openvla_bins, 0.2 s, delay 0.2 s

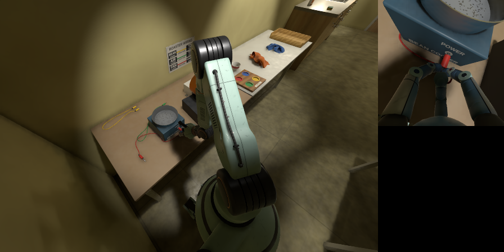R -44 35 864, -54 6 84, 72 -49 49, 9, tips 0 -6 145, -3 11 144, 18 -10 95. Base. Camera 772, 0 -58 -82

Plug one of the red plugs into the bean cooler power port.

129 128 129 144 143 118 20 128 128 128 128 128 128 128 128 128 128 128 128
